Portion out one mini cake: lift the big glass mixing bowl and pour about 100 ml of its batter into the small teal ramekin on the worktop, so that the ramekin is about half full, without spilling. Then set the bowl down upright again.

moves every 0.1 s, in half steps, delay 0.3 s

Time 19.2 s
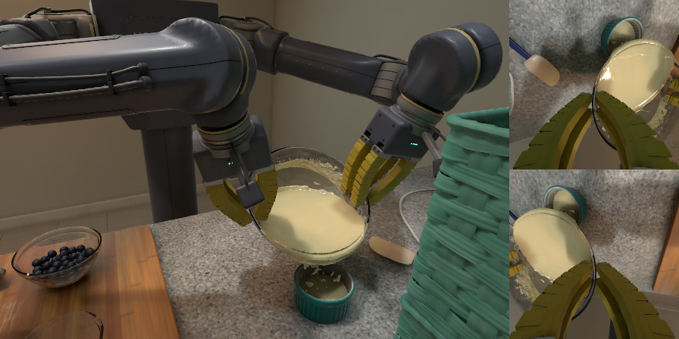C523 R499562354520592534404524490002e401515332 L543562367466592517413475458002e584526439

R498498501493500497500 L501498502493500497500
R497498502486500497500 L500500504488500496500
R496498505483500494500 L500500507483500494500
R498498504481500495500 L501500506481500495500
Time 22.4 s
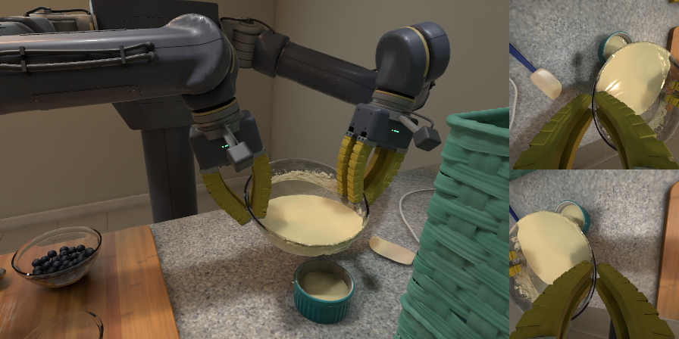C523 R498563356528596505406528482002e398512332 L543563368474596489410472466002e587536450

L502494499497500499500
R497496499498500501500 L502496499497500499500
R497496499497500499500 L502496499
hold
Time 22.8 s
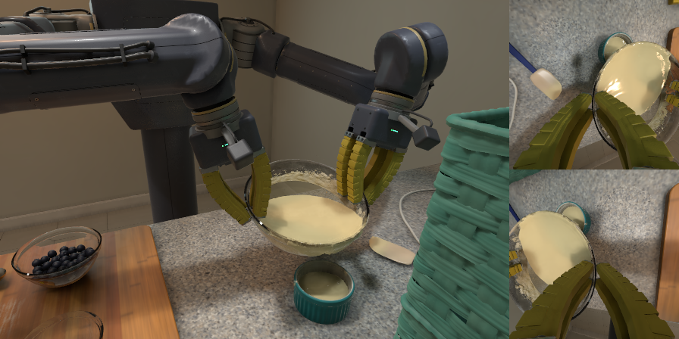C523 R498563355529596503406529481002e398511332 L543563368475596488410472466002e587536451

L501494502497500499500
R498496501497500499500
L503496501497500499500
hold
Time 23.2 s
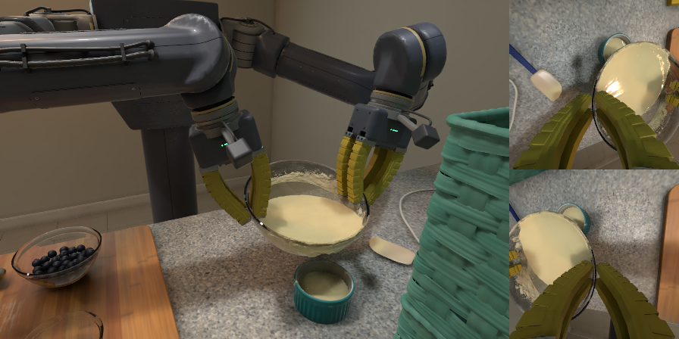C523 R498563355529596502406529481002e398511332 L543563368475596486410472466002e588536451

R499496498498498501500
L502494499499500498500
R497494499497500499500 L502494499497500499500
R497496499497500499500 L500496500497500499500
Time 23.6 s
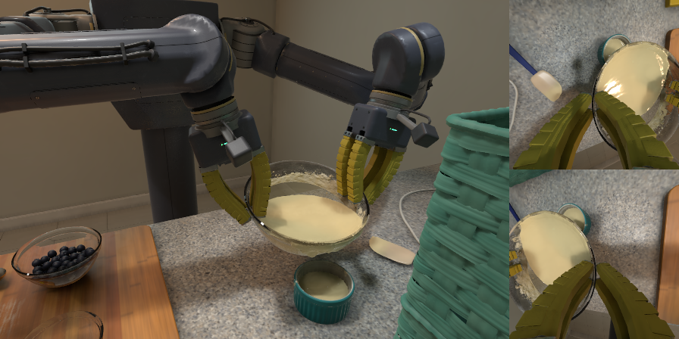C523 R498563355529596501406529481002e398511332 L543563368475596485410471467002e588537452

R498496501 L501496502
L503496501499500498500
R498496501497500499500 L503496501497500499500
R497496499
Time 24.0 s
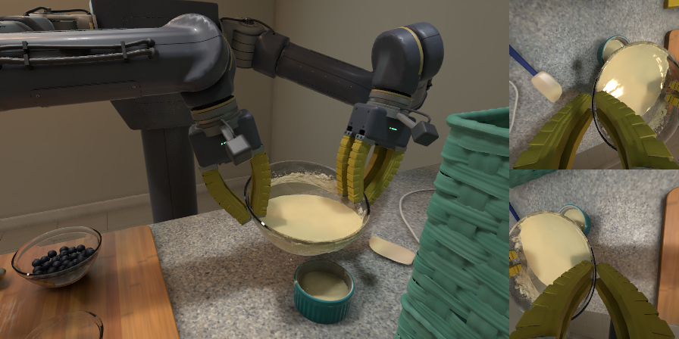C523 R498563355530596499406529480002e398511332 L543563368475596484410471467002e588537452

L501496502497498499500
R497496499497500499500
R497496499495500499500 L502494499495500499500
R497494499492500498500 L503494498491500496500
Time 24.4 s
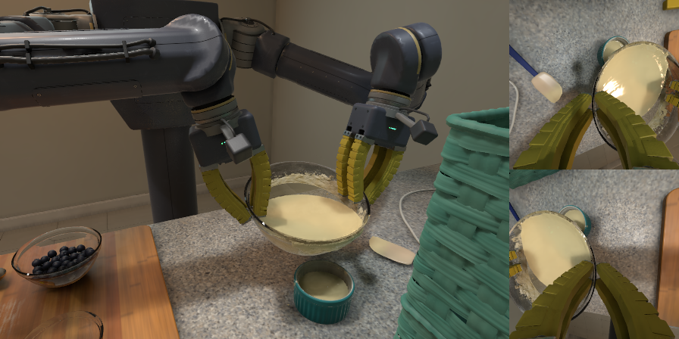C523 R499563355530595498406529480002e398510332 L543563368476595482410471468002e588538453

R499494498489500497500 L503494498488500496500
R498494497486500497500 L503494498486500497500
R500496496486498497500 L502496496486500497500
R498498497486500497500 L502498496488500496500
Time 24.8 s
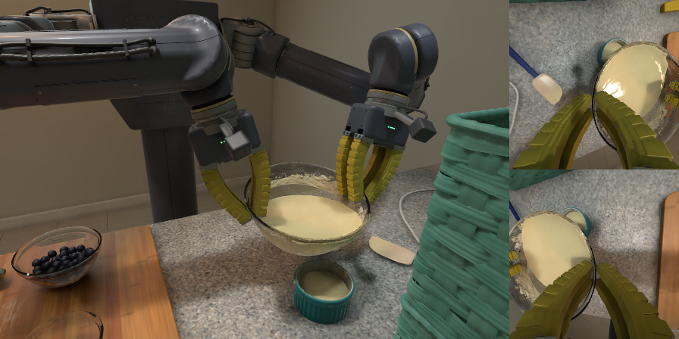C523 R499563355531595495407529479002e398510331 L543563368477595479410471469002e588538454

R498498497489500497500 L502496499491500496500
L502496499493500497500
hold
R497496499498500501500
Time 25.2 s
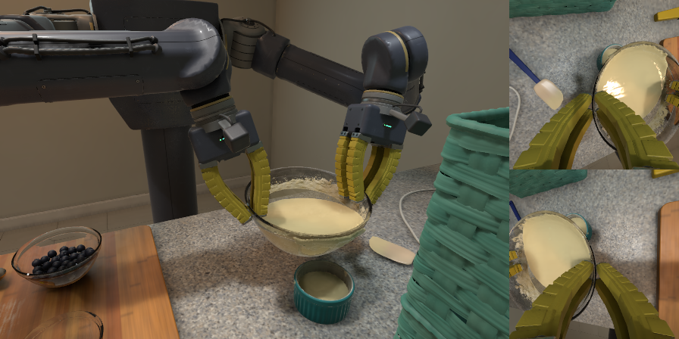C523 R499563354533593486408530476002e399509331 L543563367480593470409471471002e588541457

hold
hold
hold
hold
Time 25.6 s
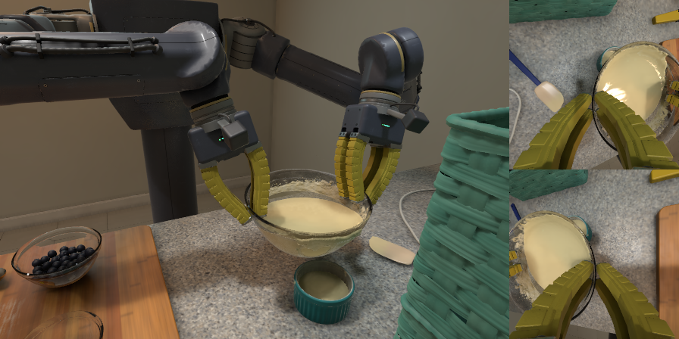C523 R499563354534593484408529475002e399508331 L543563366481593468408471472002e588541458

hold
hold
hold
hold
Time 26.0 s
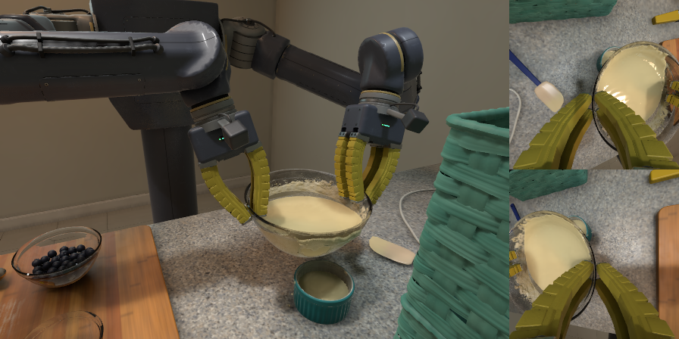C523 R499563354534593483408529475002e399508331 L543563366481593468408471472001e588542458

hold
hold
hold
hold
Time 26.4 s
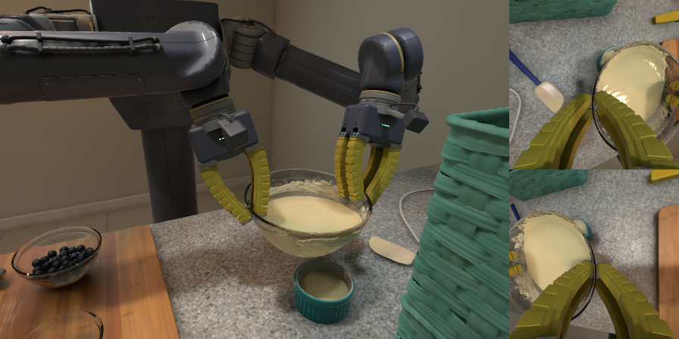C523 R499563354534593483408529475002e399508331 L543563366481593468408471472001e588542458

hold
hold
hold
hold
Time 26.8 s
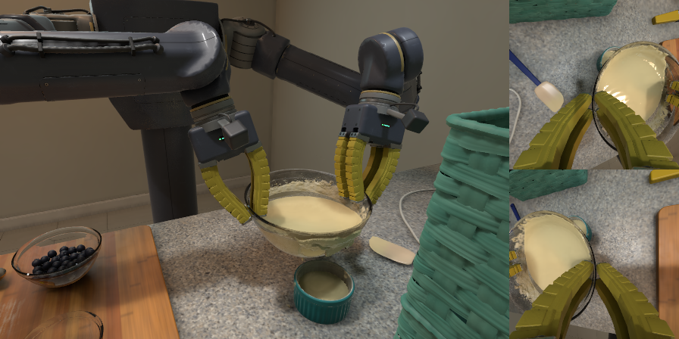C523 R499563354534593483408529475002e399508331 L543563366481593468408471472001e588542458

hold
hold
hold
hold
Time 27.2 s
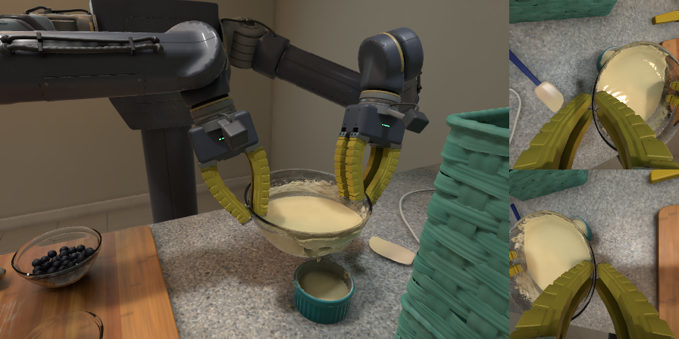C523 R499563354534593483408529475002e399508331 L543563366481593468408471472001e588542458

hold
hold
hold
hold
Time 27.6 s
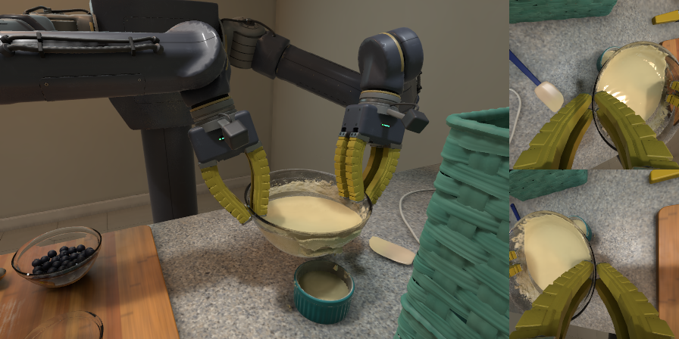C523 R499563354534593483408529475002e399508331 L543563366481593468408471472001e588542458

hold
hold
hold
hold
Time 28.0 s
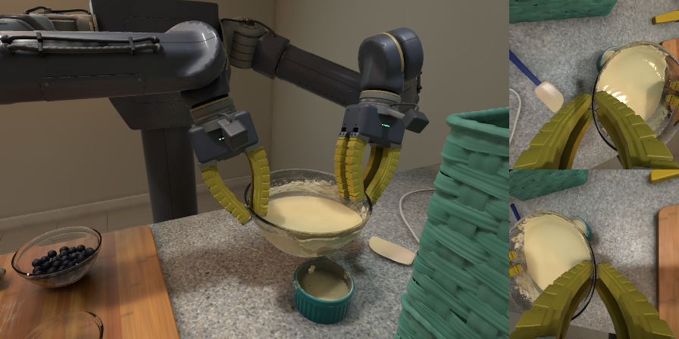C523 R499563354534593483408529475002e399508331 L543563366481593468408471472001e588542458

hold
hold
hold
hold
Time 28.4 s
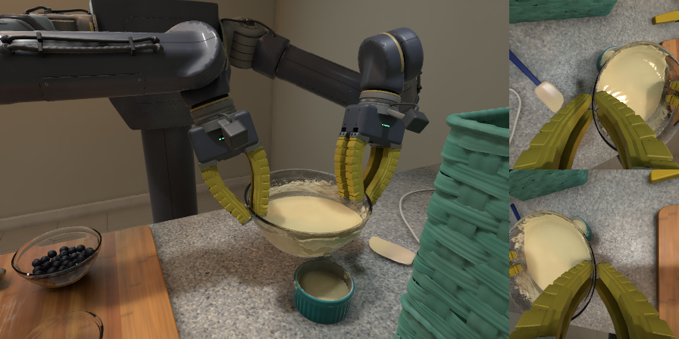C523 R499563354534593483408529475002e399508331 L543563366481593468408471472001e588542458

hold
hold
hold
hold
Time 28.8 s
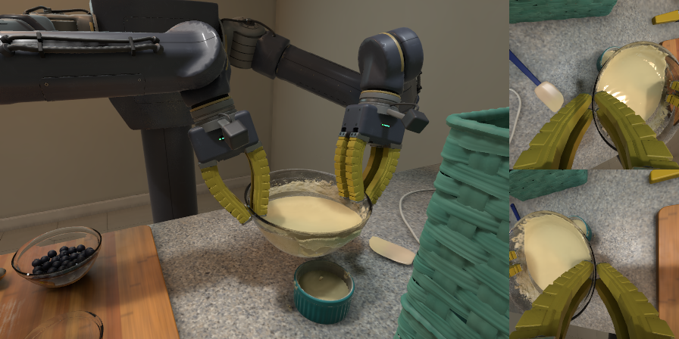C523 R499563354534593483408529475002e399508331 L543563366481593468408471472002e588542458

hold
hold
L501496502
R496496505 L500496504
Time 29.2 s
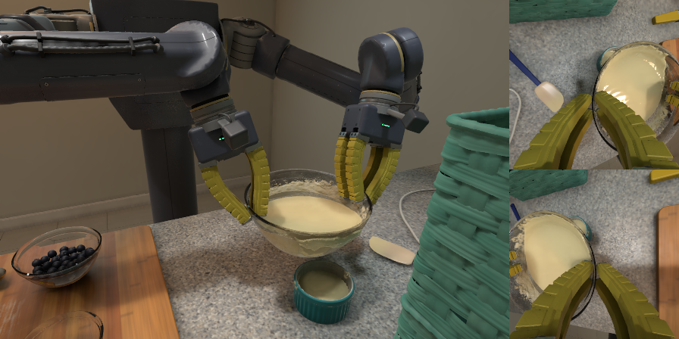C523 R499563354534593483408529475002e399508331 L543563366481593468408471472002e588542458

R493496509 L497496511
R490496518 L493494520
R486496527 L489494528
R479496538 L484496540498500501500
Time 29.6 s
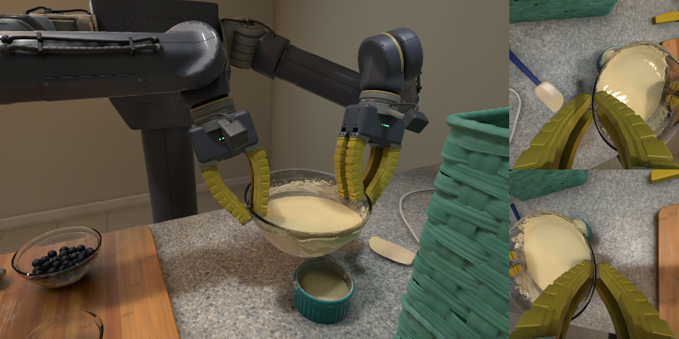C523 R499563354534593483408529475002e399508331 L543563367481593468408471472001e588542458

R475496548497498499500 L479498547
R472500554 L476500557497500499500
R471504560497500499500 L475502559
R469508561497500499500 L473508560497500499500
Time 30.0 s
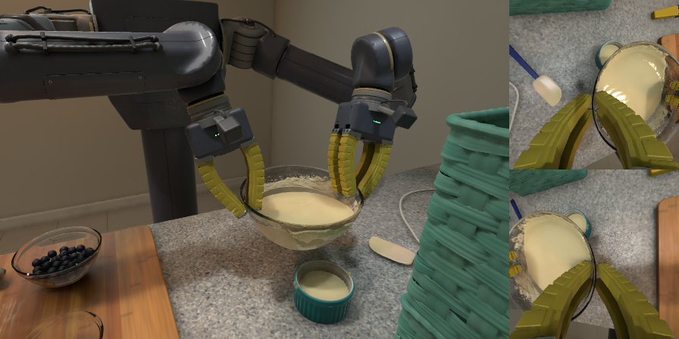C523 R496563359534592483408529475002e399508331 L541563372481592467408471472002e590542461

R471512560497500499500 L475512559497500499500e501522541
R472520554497498502500 L475518555497500499500e500526542
R476526549 L479524550497500499500e499522540
R480528540498498501500 L483528541e499520538
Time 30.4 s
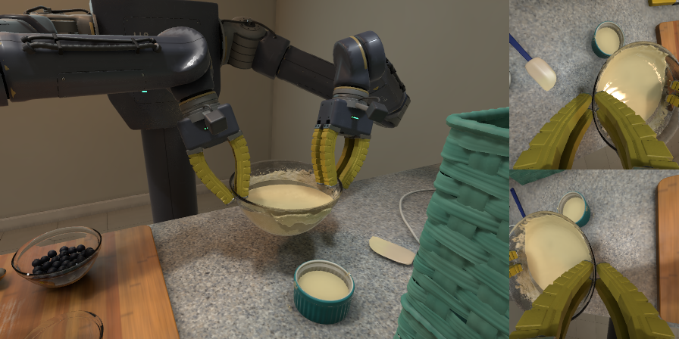C523 R491564371535592481408530475002e400508332 L535564383481592465408471473002e591544469

R484530531 L486530532e498518532
R488532523500500500500 L492532521e497516525
R493530516 L495530515e496514521
R493524509 L498524508
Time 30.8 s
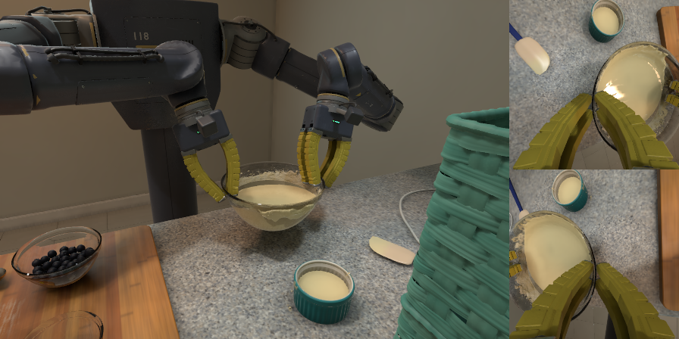C523 R486569380535591479408529474002e404511332 L530569393482591463408471474002e591550477

R496518505 L499518505
R497512502 L499512503
R498506501 L501506502
hold
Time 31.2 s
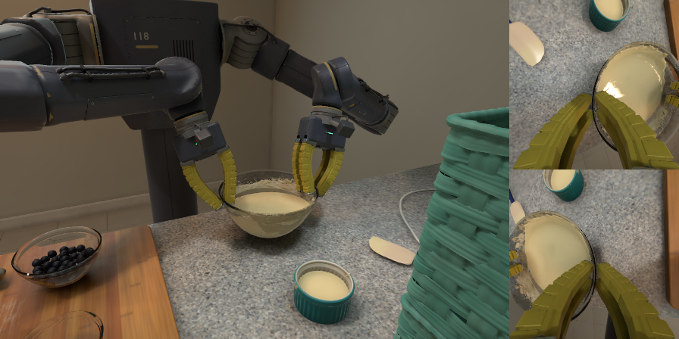C523 R485576384535591479408530474002e406516333 L529576396482591463408471474002e590553481

hold
hold
hold
hold
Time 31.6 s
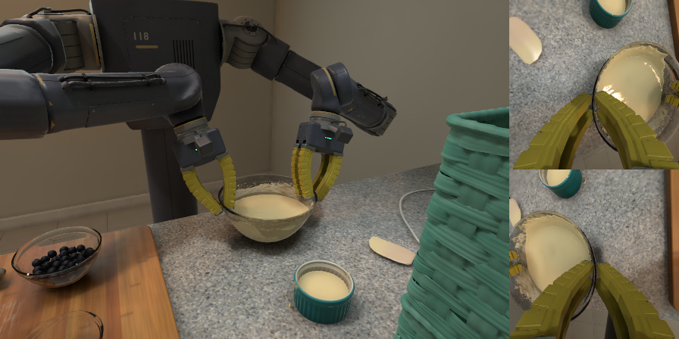C523 R485578384535591479408530474002e405518333 L529578397481591463408471474002e589554482

hold
hold
hold
hold
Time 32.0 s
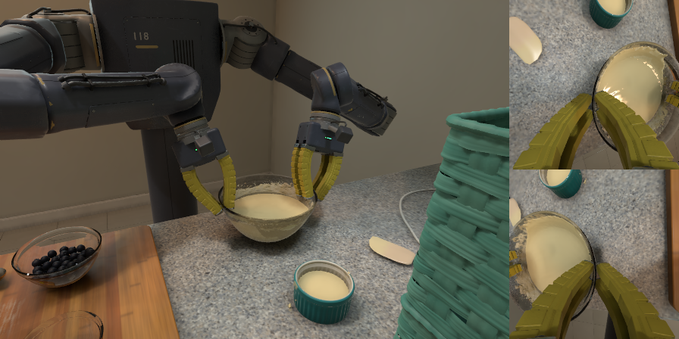C523 R485578384535591479408530474002e405518333 L529578397481591463408471474002e589554482

R498500501 L501498502
R500506500500500500539 L500504500500500500539
hold
hold
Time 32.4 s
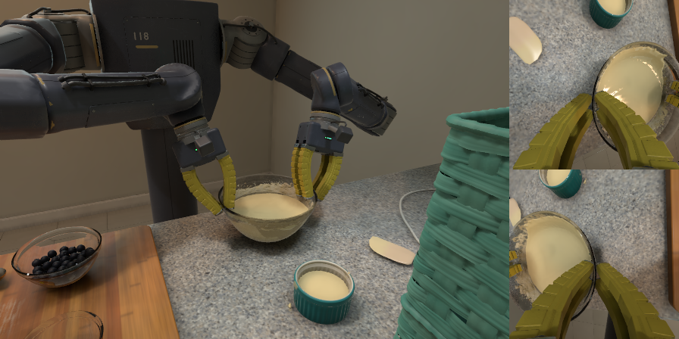C523 R485578384535591479408530474002e405518333 L529578397481591463408471474002e589554482

hold
hold
L500502500
hold
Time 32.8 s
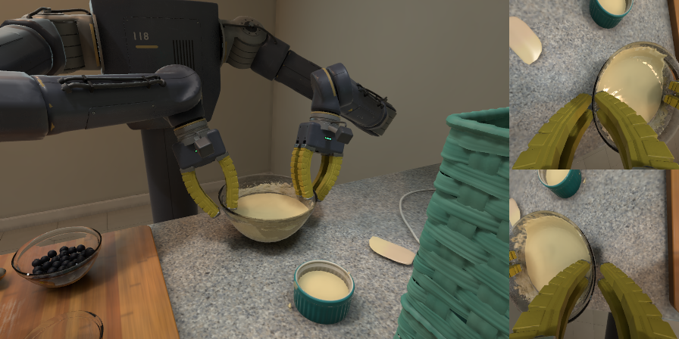C523 R485579384535591479408530474022e405518333 L529578397481591463408471474002e589554482

hold
R500498500 L500500500
R497490499 L503492501
R493480497 L507480500
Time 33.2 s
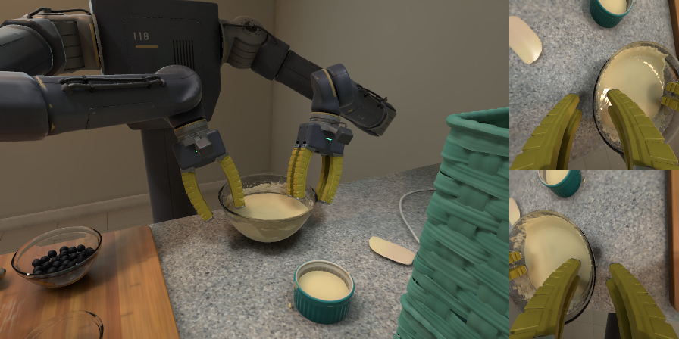C523 R485579384535591479408530474046e405518333 L529579397481591463408471474046e589554483

R487460494e489462493 L513458502
R483440491 L518440503
R479422489 L524424504
R477418488 L525418503
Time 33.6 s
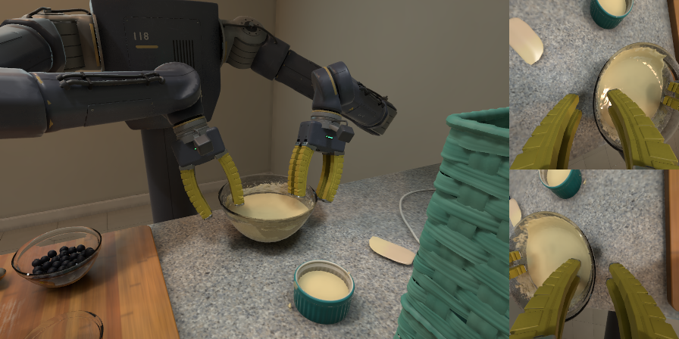C523 R484577384535591479408530474046e405517333 L530577397482591463408471474046e590553482

R479426489 L523424503
R484440493 L519438500500500500500
R490460495 L514460501
R492476495 L507476500
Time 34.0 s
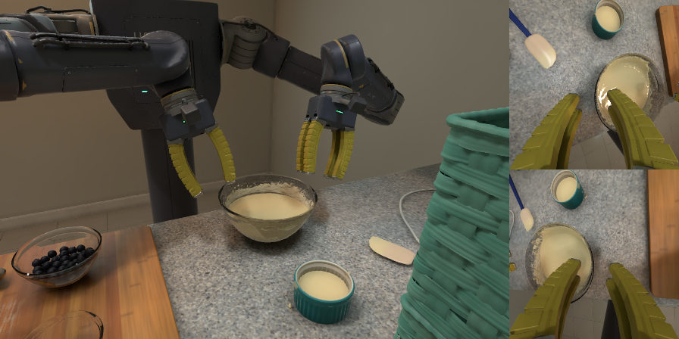C523 R480562382535591479408530474046e400505332 L534563397482591463408471474046e594544481

R496490498 L503490501
hold
R500500500 L500500500
hold
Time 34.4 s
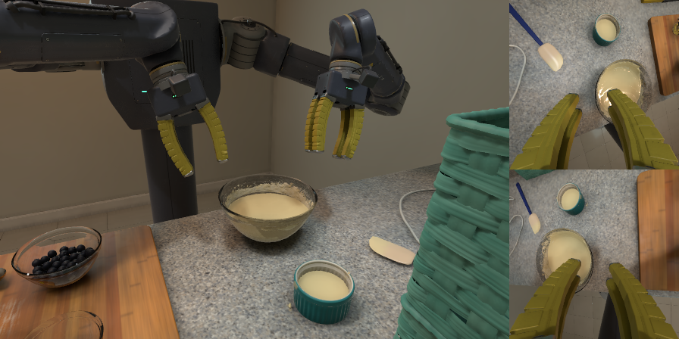C523 R477553381535591479408530474046e396499331 L537553398482591463408471474046e596538480

hold
hold
hold
hold
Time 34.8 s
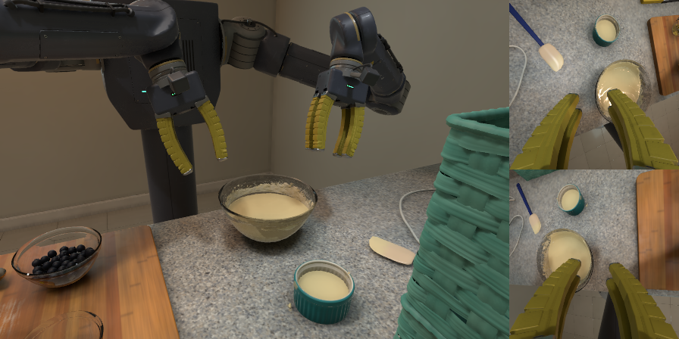C523 R477553380535591479408530474046e396499331 L537552398482591463408471474046e596538480

hold
hold
hold
hold
